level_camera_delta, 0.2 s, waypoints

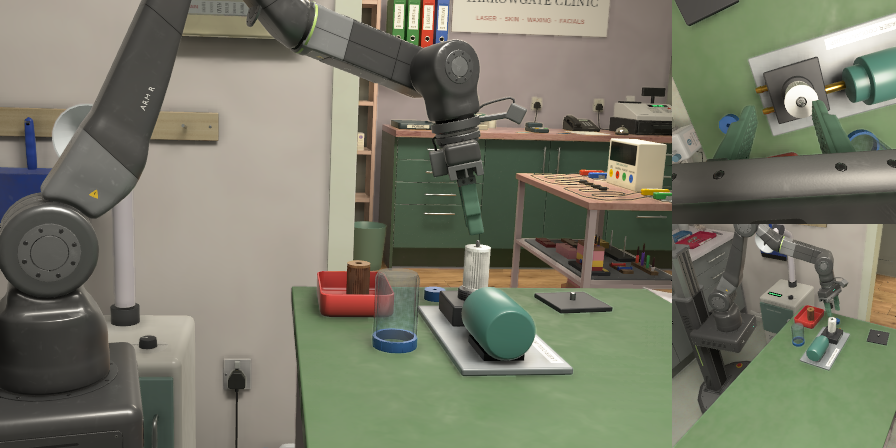R 207 202 1098, 23 97 -2, -9 0 -100, 52. Camera 352, 1 19 98, 100 -3 0

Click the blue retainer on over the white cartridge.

R485498550501494514500
